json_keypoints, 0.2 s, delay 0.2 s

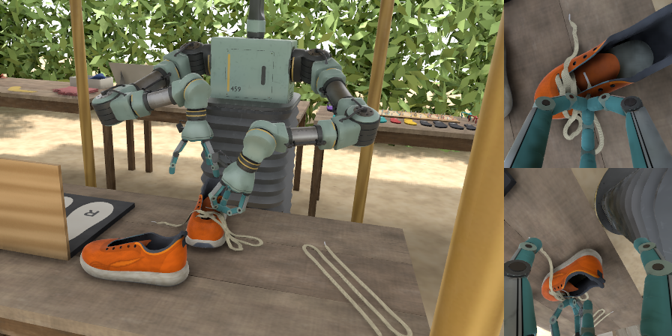R 345 -89 128, 4 8 -100, -45 89 5, 142, tips 0 -82 146, 71 41 146, -71 41 147. L 486 25 65, -3 -44 -90, -97 -19 13, 0, tips 0 7 134, 6 -4 135, -6 -4 133. Base. Camera 1478 313 535, -93 -19 -32, -22 97 5
{"right": {"points": [340.2, -98.0, 247.4, 382.0, -161.1, 123.9, 308.8, -16.7, 131.7], "thumb": [0.0, -81.8, 146.2], "index": [70.8, 40.6, 146.5], "middle": [-71.5, 40.9, 146.7]}, "left": {"points": [489.6, 77.7, 172.6, 476.0, 22.8, 66.2, 495.5, 26.7, 63.6], "thumb": [0.0, 6.5, 133.9], "index": [6.1, -4.3, 134.7], "middle": [-6.2, -3.5, 133.1]}, "base": [0.0, 0.0, 0.000]}

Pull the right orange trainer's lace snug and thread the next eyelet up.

{"right": {"points": [340.1, -97.9, 247.5, 381.9, -160.9, 124.0, 308.6, -16.6, 131.8], "thumb": [0.0, -81.7, 146.3], "index": [71.3, 40.8, 146.5], "middle": [-71.4, 41.1, 146.1]}, "left": {"points": [490.3, 79.2, 174.8, 470.2, 23.0, 69.3, 502.7, 29.5, 65.0], "thumb": [0.0, 15.0, 132.7], "index": [13.2, -7.2, 132.4], "middle": [-13.0, -7.5, 132.0]}, "base": [-0.2, 0.0, 0.000]}
